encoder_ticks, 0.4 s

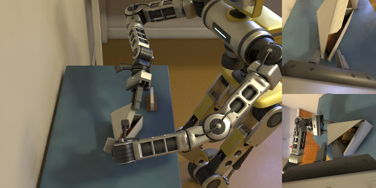R joints 68 37 -85 114 -137 35 91, 462 41 879, 45 73 -51, 22 -65 -72, 17. L joints 61 20 -49 39 -81 90 -120, 551 118 789, -19 -73 -66, -81 50 -31, 42. Torso joints 330. Base. Camera 870 1052 1835, -30 -71 -63, -92 39 0
2826,2470,1085,3350,492,2452,3080,17,2746,2271,1490,2492,1125,3078,682,42,330,0,0,2048

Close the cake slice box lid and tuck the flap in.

2826,2471,1085,3350,491,2452,3080,9,2746,2271,1490,2491,1125,3078,682,42,330,0,0,2048
